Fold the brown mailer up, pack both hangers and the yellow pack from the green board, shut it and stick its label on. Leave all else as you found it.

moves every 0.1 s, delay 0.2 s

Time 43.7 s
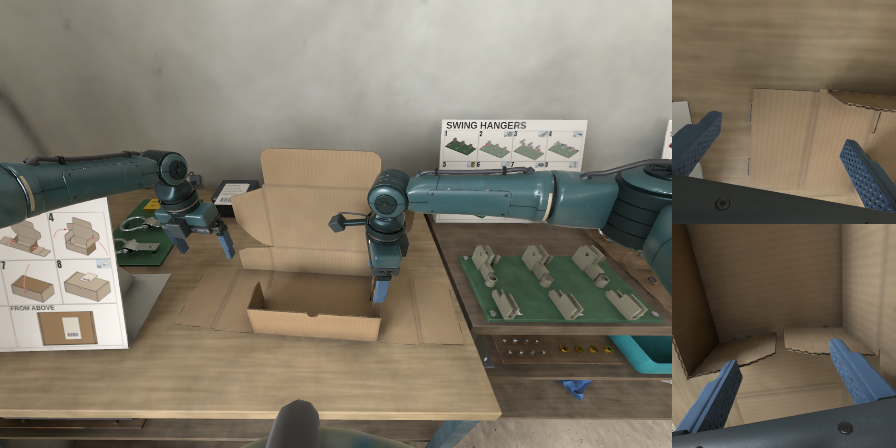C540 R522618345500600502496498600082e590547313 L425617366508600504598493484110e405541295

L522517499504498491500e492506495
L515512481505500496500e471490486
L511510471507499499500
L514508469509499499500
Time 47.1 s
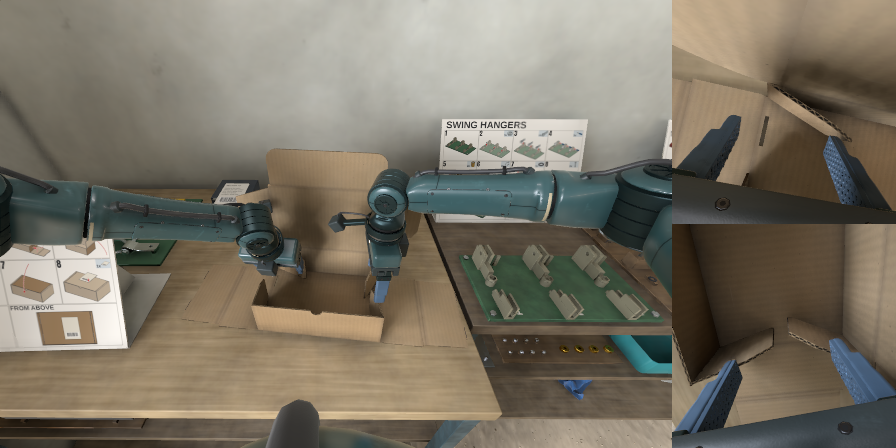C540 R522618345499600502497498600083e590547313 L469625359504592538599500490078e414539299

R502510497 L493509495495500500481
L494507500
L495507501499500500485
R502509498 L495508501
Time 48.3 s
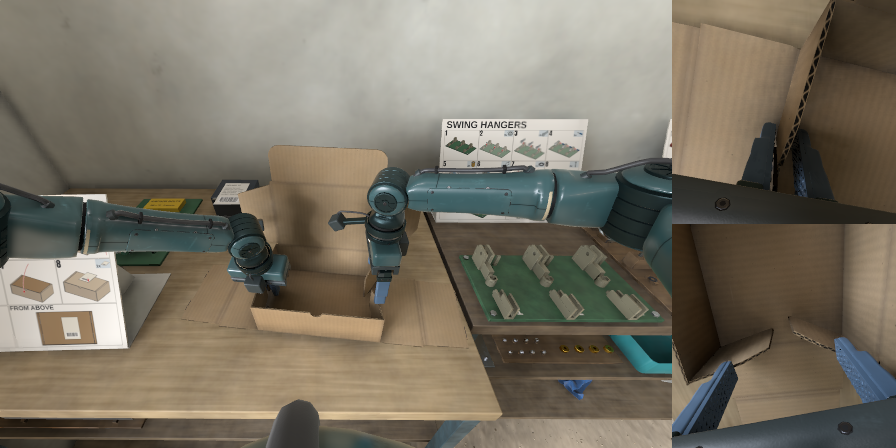C540 R522617345500600501497499600091e589547313 L463634351502597523599500490017e412544298

L500500500500500500483
hold
L500500501
hold
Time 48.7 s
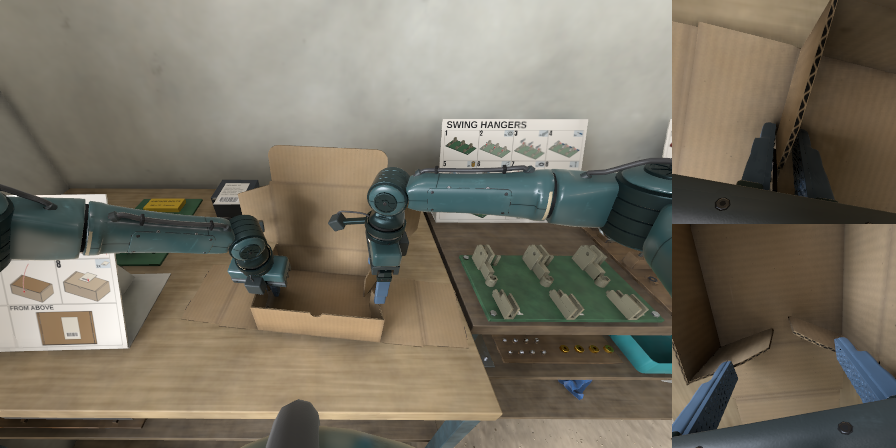C540 R522617345500600501497499600091e589547313 L463635351502597523599500490014e412544298

hold
hold
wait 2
R502500498 L501502501
R503492498499501500504 L501504501
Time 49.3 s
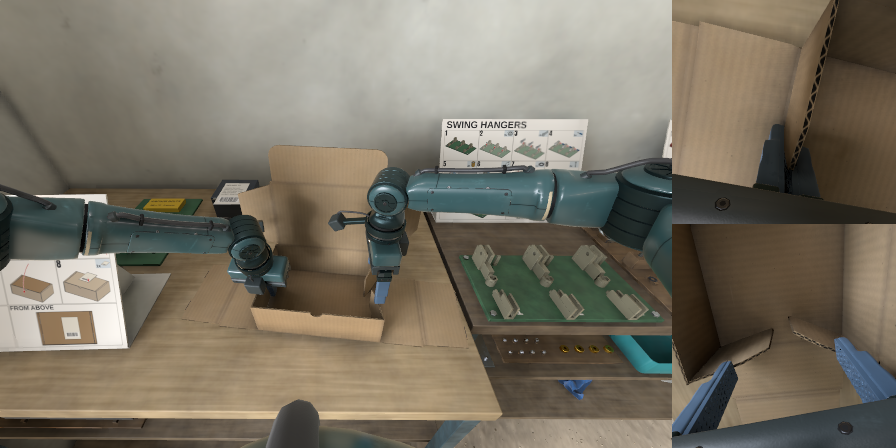C540 R522617345500600501497499600091e589547313 L463635351502597523599500490003e412544298

R508490498499508500500 L500505501
R514493498499515500506 L499507500
R516497498500519500500 L497507500
R516498498500519500503e513497493 L494507500
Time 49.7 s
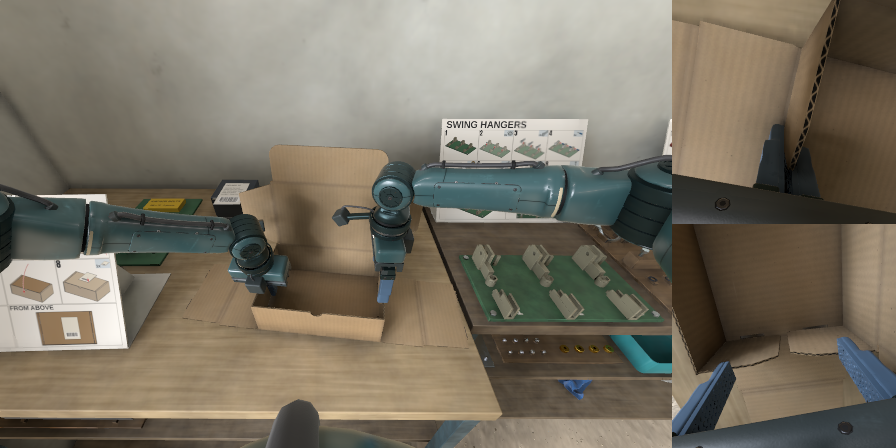C540 R525614344500600500505500600098e591546312 L463635352502597523599500490003e412544298

R516499498499519500500e513494493 L491507501
R517500498499519500500e513498492 L490507501
R516502499500519500500e513501492 L490507500
R515504499500519500500 L490507500
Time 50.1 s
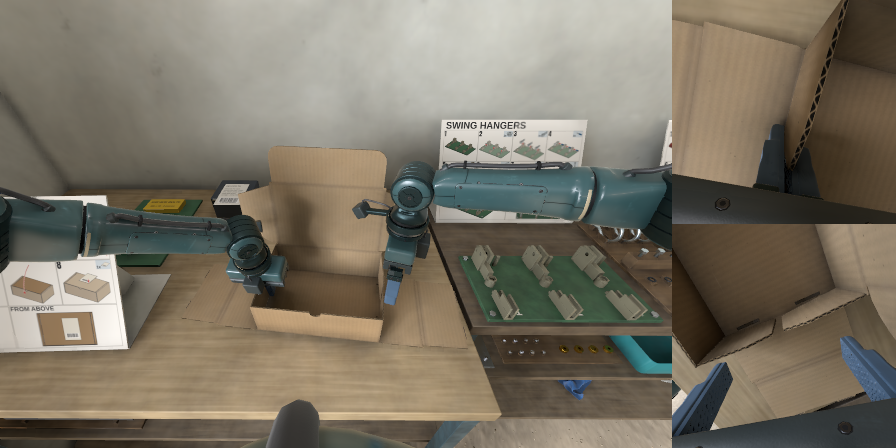C540 R532614343500600500532500595101e597544309 L461635352503597523599500490003e411544298

R515506499500519500500
R515506499499519499500
R515507500499519499500 L498510499
R514507500500519500500 L499512499
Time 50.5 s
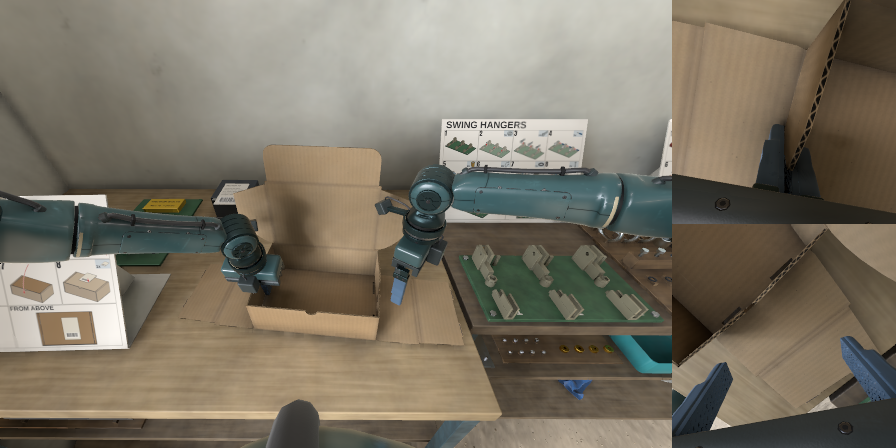C540 R538615342500600501555500584101e602545306 L459635352503597523599499490003e409544297

R514507499500519500500
R514507500500519500500
R514508501500519500500
R514508500499518500500 L497513499
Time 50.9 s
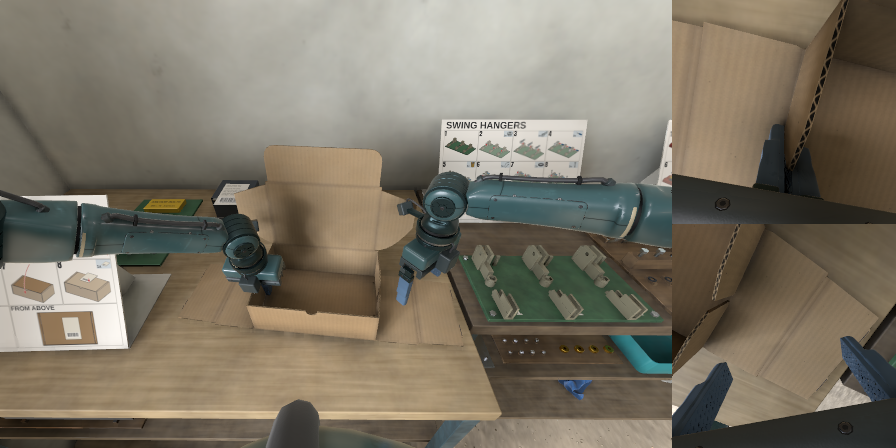C540 R545618342500600500578500562101e606546303 L460635352502597523599500490003e410545298

R512510500499519500500e508501493
R509513501499519501504e504502496
R506516501500519501500
R504519501500519501500
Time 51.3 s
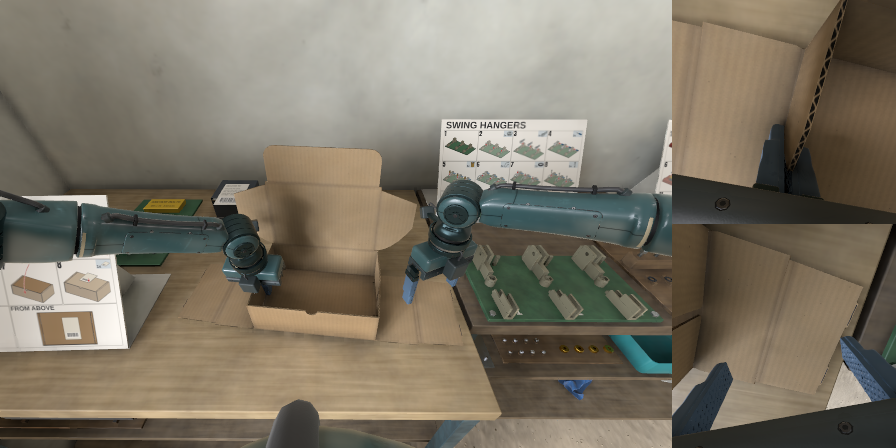C540 R550622341500600500592500538102e610548300 L460635352502597522599500490003e410545298

R503520501499519501500
R503520501499519501505
R503519501500519501500
R503519501500517501500
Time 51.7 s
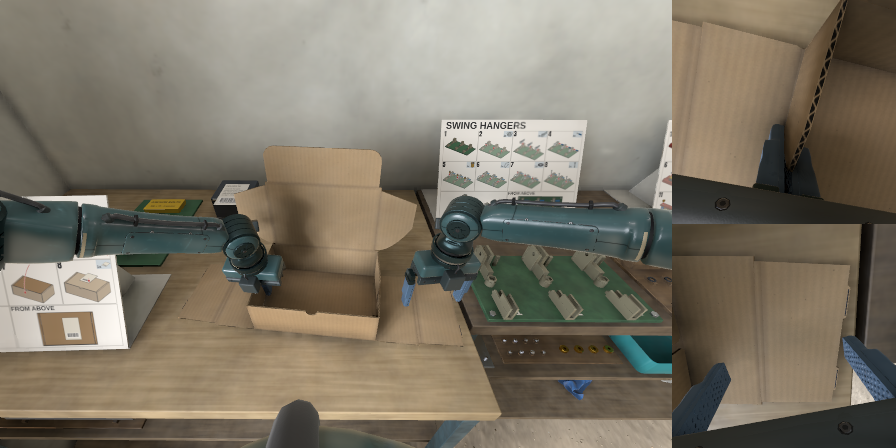C540 R553630341498600500599502510109e611551298 L460635352503597522599500490003e410545298

R502520501500511501500
R500520501
R500513501
hold
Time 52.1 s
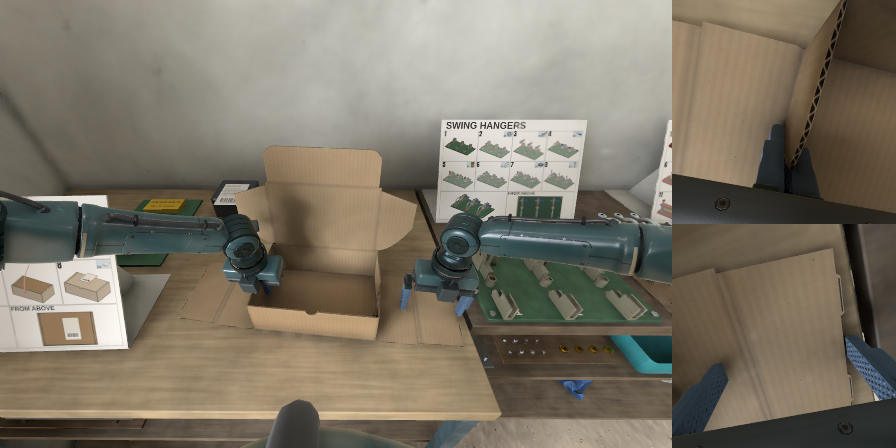C540 R554637341497600501599503490110e611555298 L460635352503597522599500490003e410545298

hold
hold
R503507501
R505505502
R503504502499500501500
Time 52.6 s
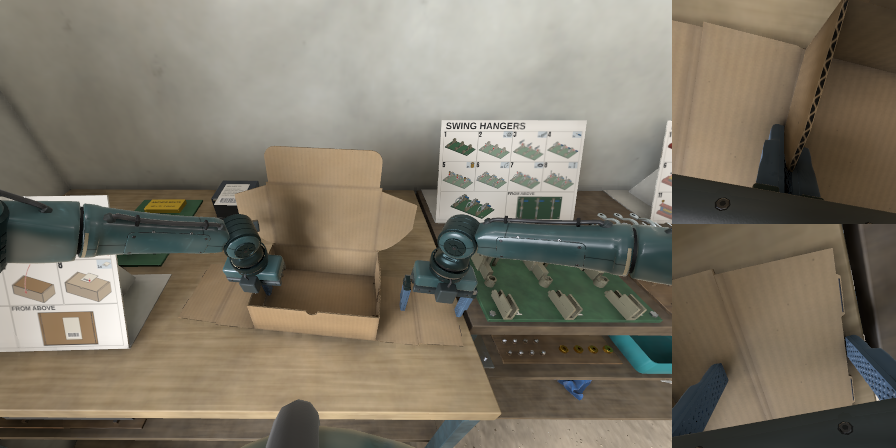C539 R554638342499600501599502490110e610555299 L460636353502597522600500490003e410545298

R500504503500500501490
hold
hold
R498504502500499501500
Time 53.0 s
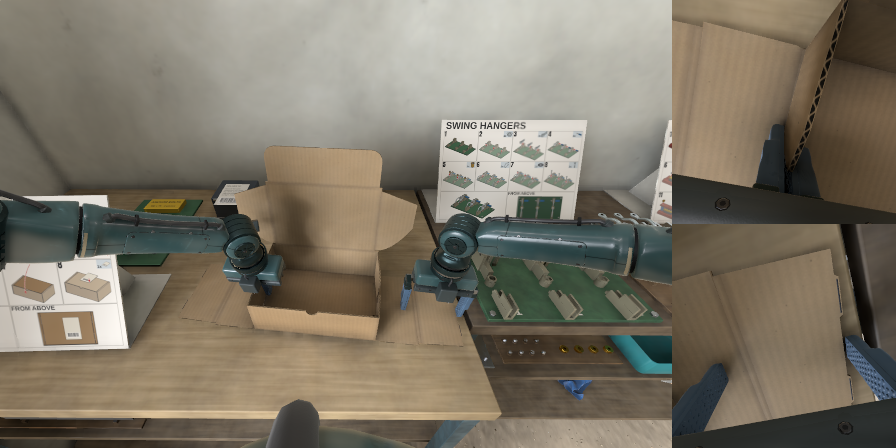C539 R554638341498600500599502489110e610555298 L460635353502597522599500490003e410545298

hold
R497506502
R497507502500499501491
R498508502
R498509502500499501488
R498508502500499498500e495499505
R498506502499499494500
R498503501498499488500
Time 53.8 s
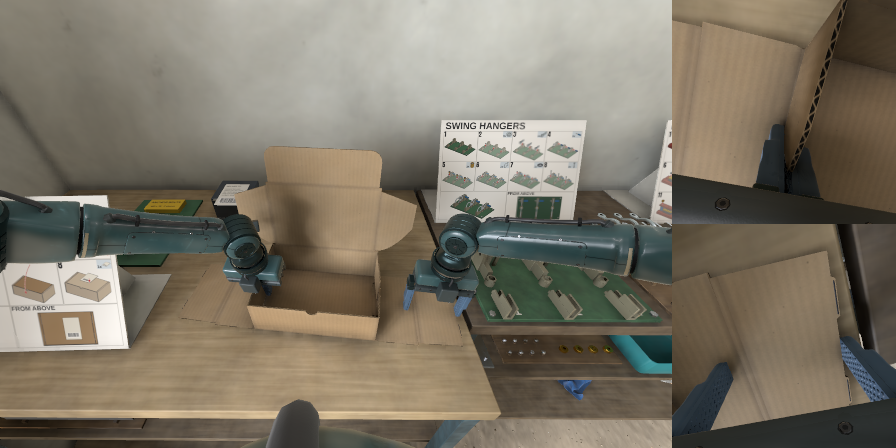C539 R555638342498600500599502489100e610555299 L460636353502597522600500490003e410545298

R497502501498499485490 L498512499
R496501501498499483500
R494501501497499482493
R494500501497499481500
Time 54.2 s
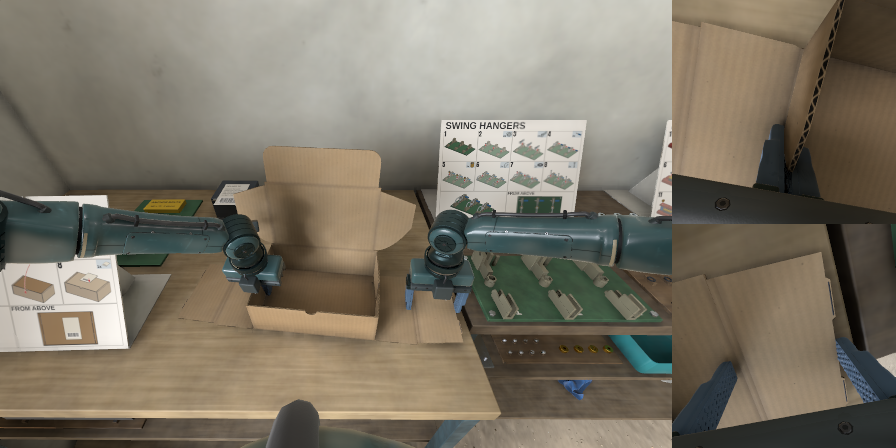C539 R555636342511599499599489489091e606553303 L460636353502597522600500490003e410545298

R493500501497499480500
R492500501497499479500
R492500501497498480494
R492501501497498480500e458503516
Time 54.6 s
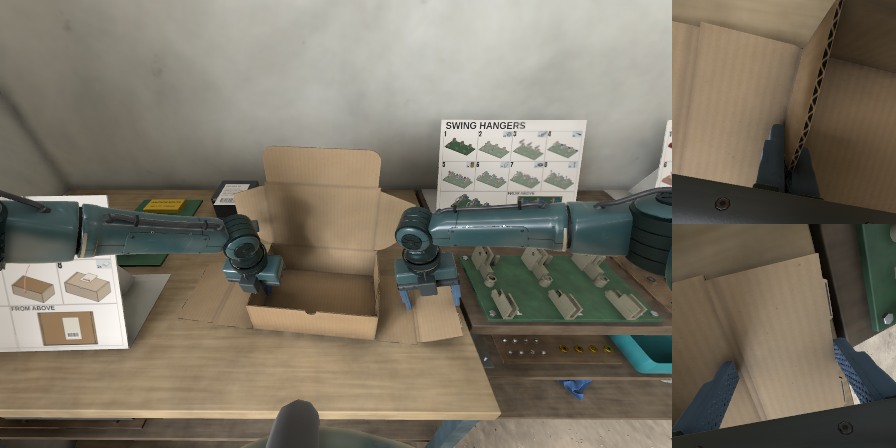C539 R554632342537593496592463489088e594553311 L460636353502597523600500490003e410545298

R492502501497499482500
R492503501497499484500
R494504501498498488511
R500503501499498498500
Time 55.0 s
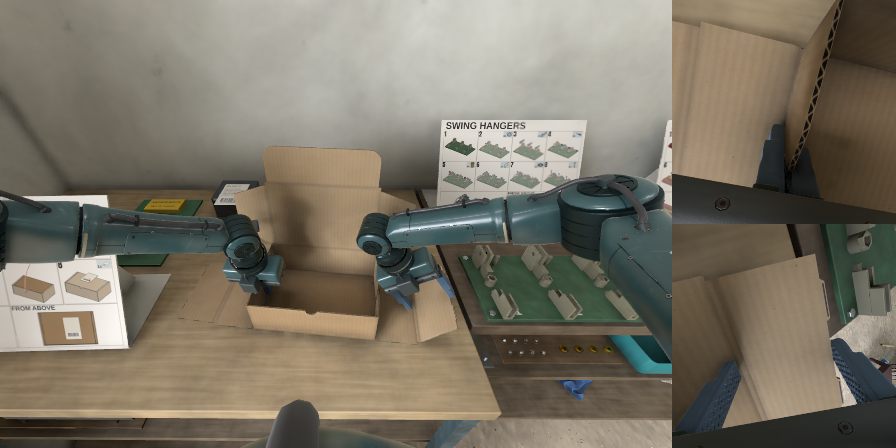C539 R552629342563578493577437490084e578553317 L460635353502597523600500490003e410545298

R505502500500499509512
R506501500500499515500
R508499499501499517495
R509496499502499517500
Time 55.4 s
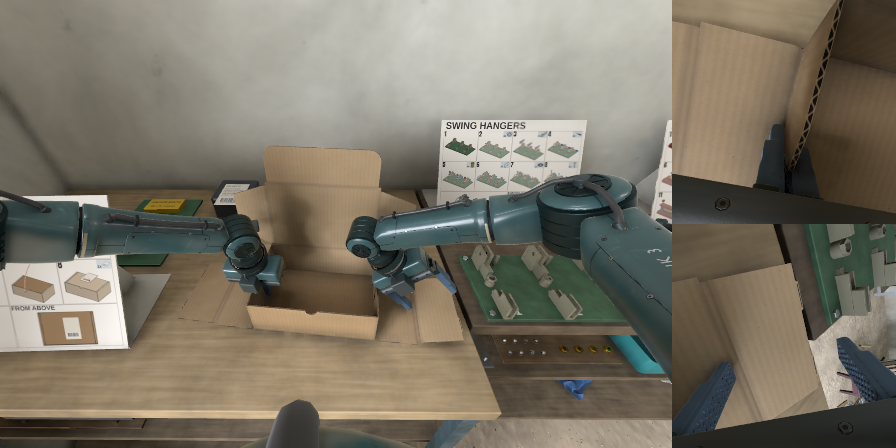C539 R553628342567574493574433491096e577553317 L460635353502597522600500490003e410545298

R510495500502500518488
R510496500501500518500
R511497500501500517487e537493478
R512499500501500517500e534493477
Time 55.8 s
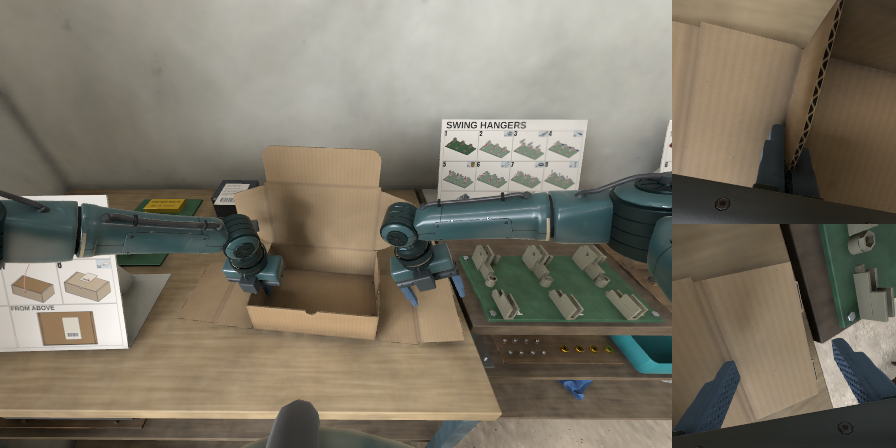C540 R556626341546589496588454491082e593550311 L460635352502597522600500490003e410545297

R512500500502500517483e532497475
R512501500502500517500
R512502499501500516482
R512503499501500516500
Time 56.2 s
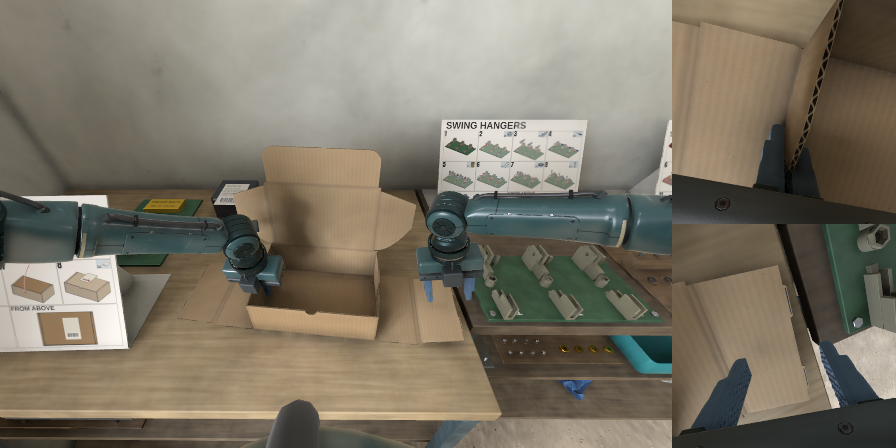C540 R562626341522598498597478490060e608548301 L460636352502597522600500490003e410545297

R511504500502500515482
R511505500501500515500
R511507500501500515483
R510510500501500515500
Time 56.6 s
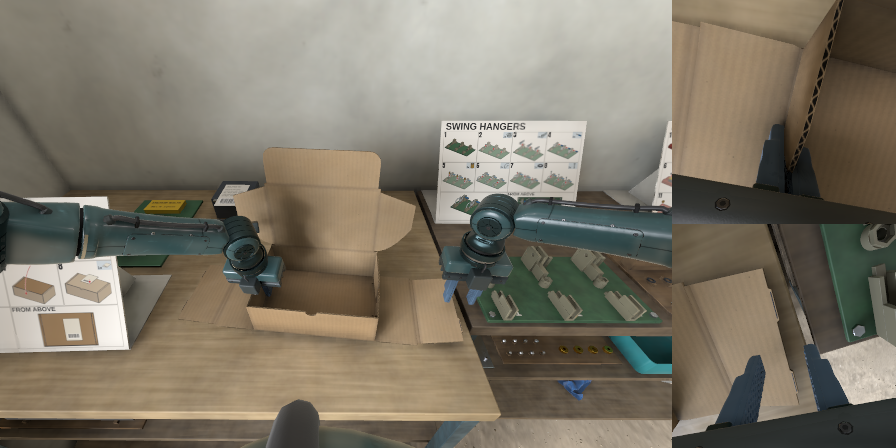C540 R566627340501600500600499490038e619549290 L460636352502597522600500490003e410545298

R509512500502500515487
R505517501502500515500
R501521502501501515500
R494516502501501510500
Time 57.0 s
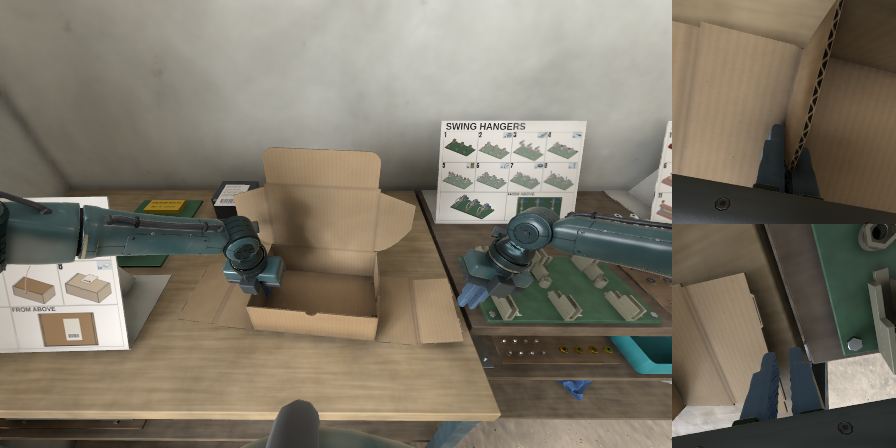C540 R571631340476597502597524491008e625551281 L460636352502597522600500490003e410545298

R489508502
R489502502
hold
hold
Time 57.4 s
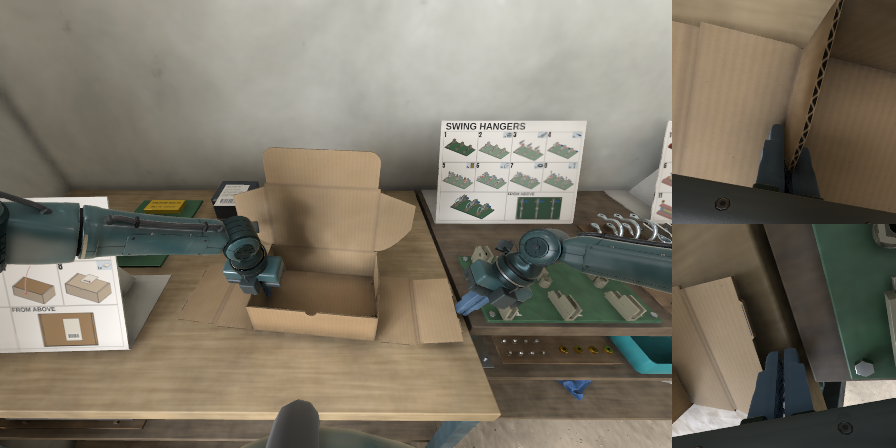C540 R569637340462592504592538491004e625553280 L460636352502597522600500490003e410545298

hold
R492489502500499503500
R484479503500499505500
R478477503
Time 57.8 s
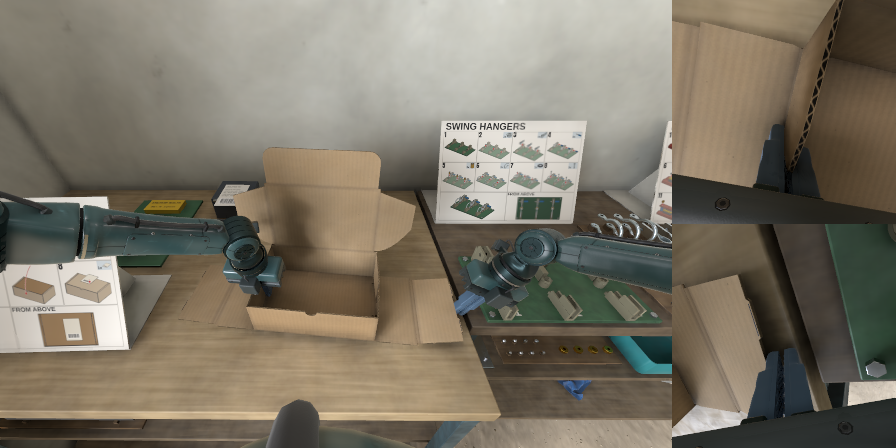C540 R569637340462593504592538491004e625554280 L460636352502597522600500490003e410545298

R475482503500500500510
R476484503500500497500
R478484503499500495520
R480482503499500495500e491492516
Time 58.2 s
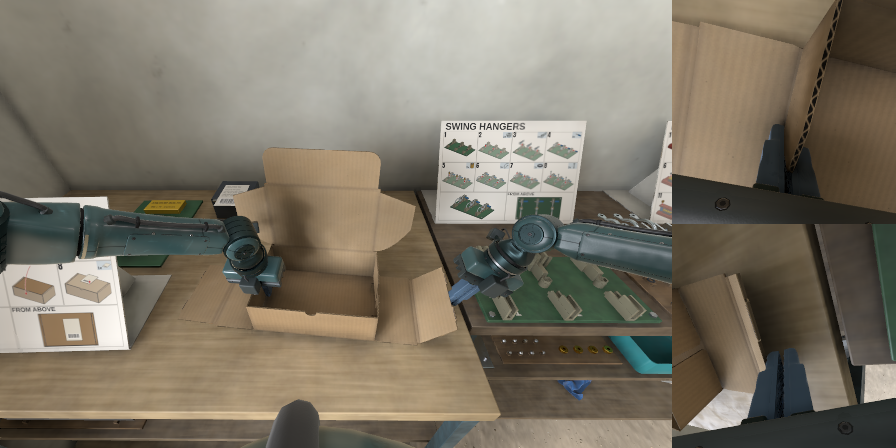C540 R561628341459591504591541491007e625552281 L460636352502597522600500490003e410545298

R481482503499500496519
R480482502
R479484503500500499518
R477487503
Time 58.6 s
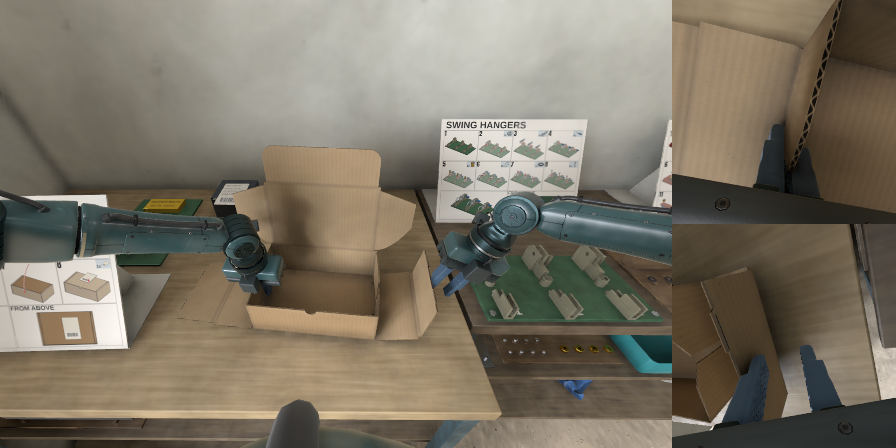C540 R553619342465594504593535491035e622548286 L460635352502597522600500490003e410545298

R475489503500500499518
R472493503499500498500
R470497504499499497515
R469501504499499494500
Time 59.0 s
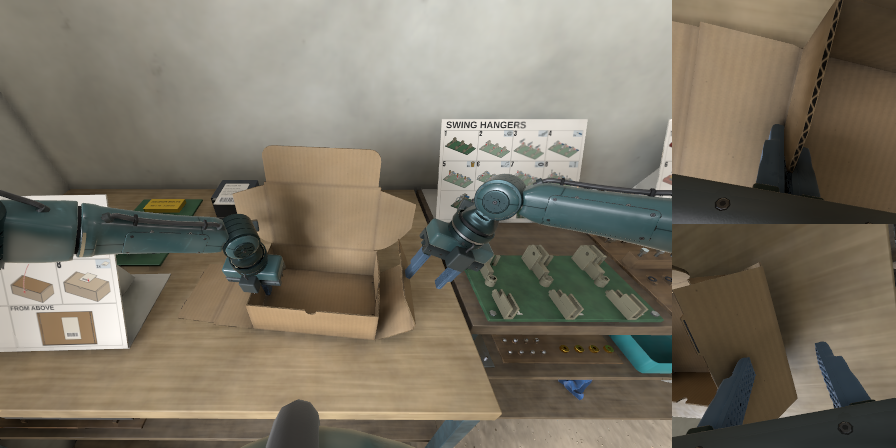C540 R544613343466594504594534491062e618547292 L460635352502597522600500490003e410545298

R470504504499500492505
R471507504499500490500e466495528
R472510504498500488500
R475515504498500486500
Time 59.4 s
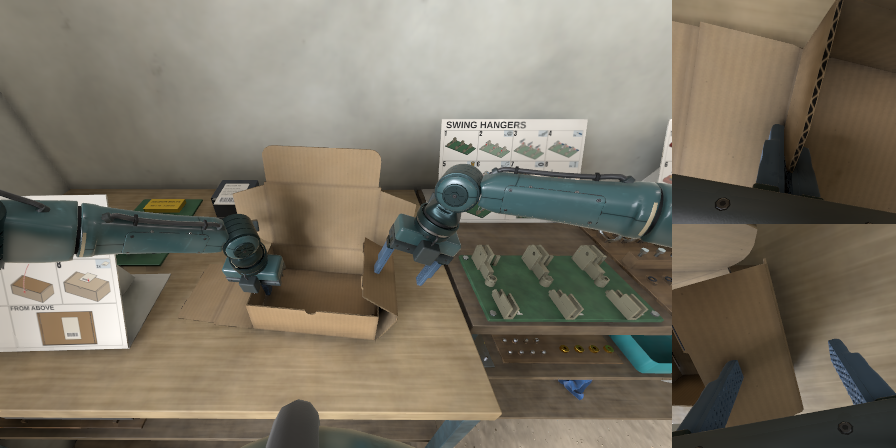C540 R531612344473596503596527491080e608546302 L460635352502597522600500490003e410545298

R479520503498500484489
R486519502498500486500
R491517502499500490488
R496517501503500493500
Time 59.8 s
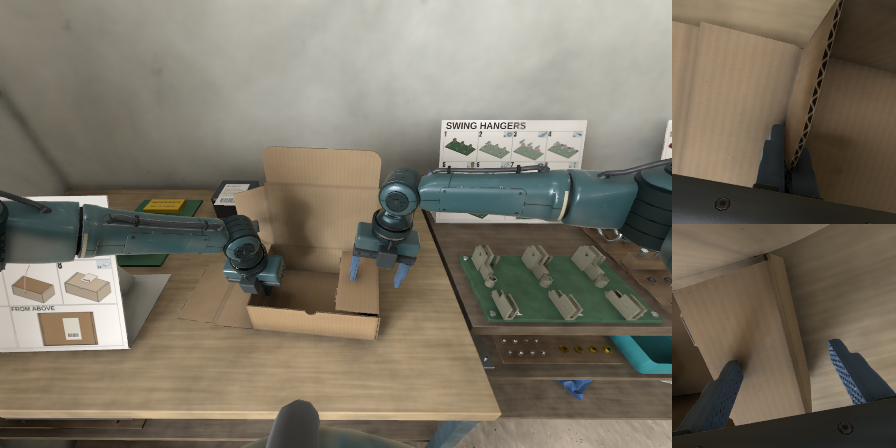C540 R521618345493600501599507490079e590546313 L460636352502597522600500490003e410545298

R499517501507499495493
R501518501509499498500
R503518501509500502490
R505516500510500503500e511502496
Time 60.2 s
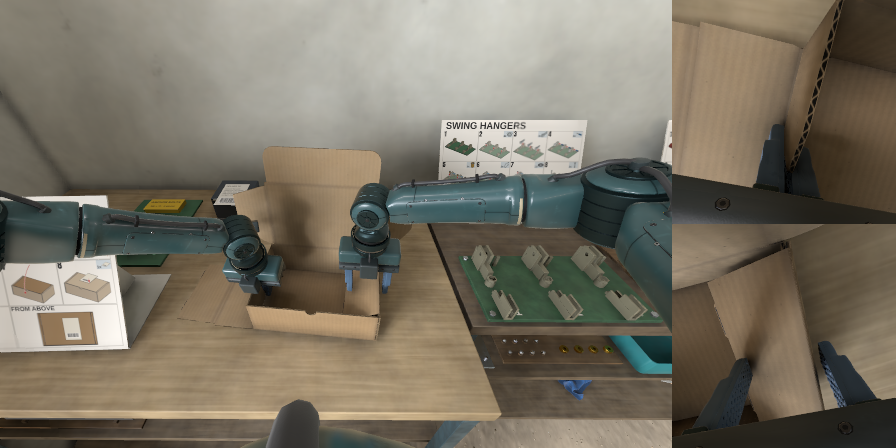C540 R518625345505600505599496490060e582548316 L460636352502597522600500490003e410545298

R506513500509500502486
R506509500508500500500
R507506501507500499482
R509503500506500499500
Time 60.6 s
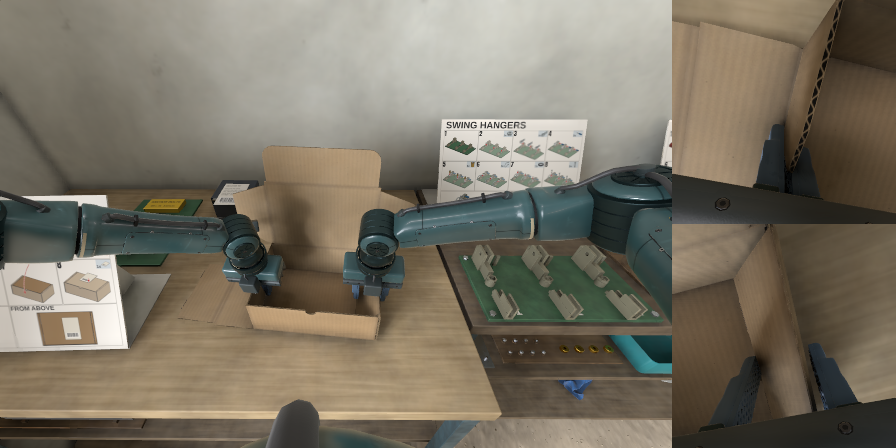C540 R519630345502598518600499490046e586549314 L460635352502597522600500490003e410545298

R509500501504501499490
R508498501502501499490
R507497501501500499490
R505497501500500499491
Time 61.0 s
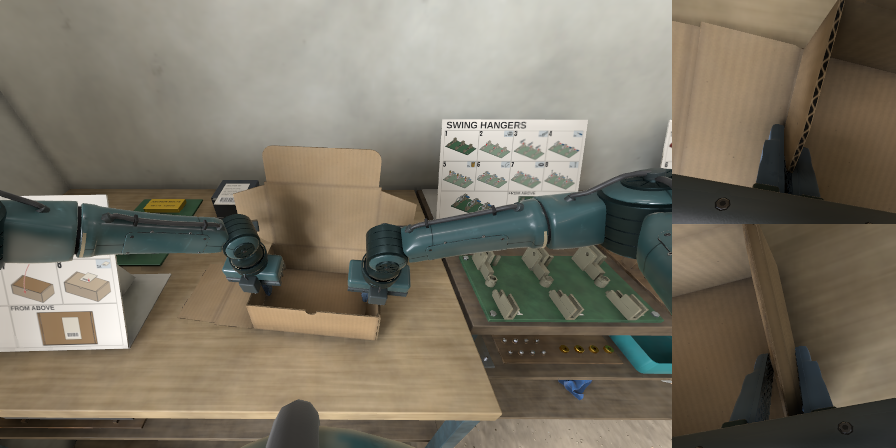C540 R522631345502596528600501490022e589549313 L460635352503597522599499490003e410545297

hold
R503499502
hold
R502499502500500500497
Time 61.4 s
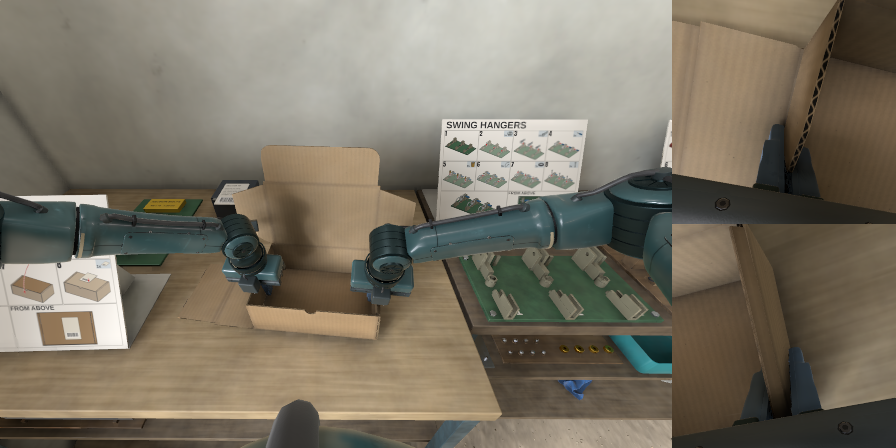C540 R523631344502596529600500491011e590549313 L460635352504597522599499490003e409545297

hold
hold
hold
hold
